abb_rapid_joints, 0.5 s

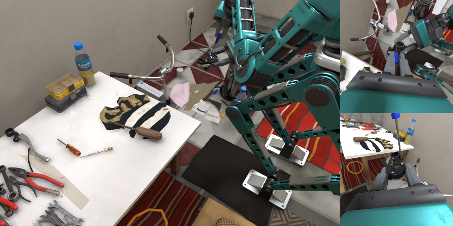R joints -4 0 -13 70 -82 36 -134, 432 -4 100, 62 75 -24, 77 -51 38, 48. L joints 23 12 -46 112 18 -97 154, 407 18 243, 32 -19 -93, -93 -23 -28, 13. Torso joints 21. Camera 15 894 771, 41 -56 -72, -81 -58 -1
T_ROB_R: MoveAbsJ [-3.9,0.2,-13.3,70.4,-81.8,36.2,-134.1], vmax, fine, tool0;
T_ROB_R: g_MoveTo 48.2;
T_ROB_L: MoveAbsJ [22.5,11.5,-45.7,111.8,17.9,-97.3,153.9], vmax, fine, tool0;
T_ROB_L: g_MoveTo 13.3;
Set_torso [20.8];

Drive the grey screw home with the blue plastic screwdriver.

T_ROB_R: MoveAbsJ [-3.9,0.2,-13.2,70.4,-81.7,36.3,-134.2], vmax, fine, tool0;
T_ROB_R: g_MoveTo 38.5;
T_ROB_L: MoveAbsJ [11.6,-2.2,-31.6,111.6,3.7,-100.6,166.4], vmax, fine, tool0;
T_ROB_L: g_MoveTo 4.3;
